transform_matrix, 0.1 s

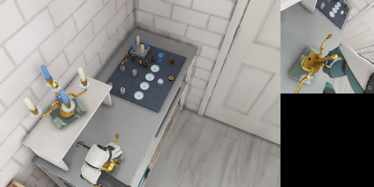R 605 -259 152, -2 19 -98, 6 -98 -19, 5, tips 15 37 124, 24 58 125, 6 57 125, -10 43 56, -22 42 51. Base. Camera 258 13 1272, 31 -49 -82, -85 -52 -1
matrix: 0.998 0.061 -0.021 0.605 0.064 -0.980 0.189 -0.259 -0.009 -0.190 -0.982 0.152; gripper: 0.005; thumb: 0.015 0.037 0.124; index: 0.024 0.058 0.125; middle: 0.006 0.057 0.125; ring: -0.010 0.043 0.056; little: -0.022 0.042 0.051
base: 0.000 0.000 0.000

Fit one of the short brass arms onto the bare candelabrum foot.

matrix: 0.998 0.060 -0.021 0.606 0.063 -0.980 0.189 -0.259 -0.009 -0.190 -0.982 0.147; gripper: 0.000; thumb: 0.016 0.055 0.117; index: 0.021 0.048 0.122; middle: 0.005 0.047 0.120; ring: -0.010 0.044 0.055; little: -0.021 0.042 0.051
